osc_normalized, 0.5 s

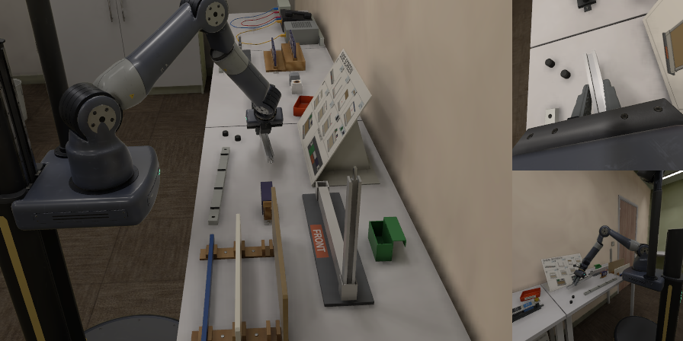R 456 459 63, -5 66 -75, 100 8 0, 22. Base. Camera 425 -1127 801, 0 87 -49, 100 -2 -4

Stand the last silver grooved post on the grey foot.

[0.071, -0.476, 0.277, -0.302, -0.093, 0.761, 0.99, 0.000, 0.000, 0.000]
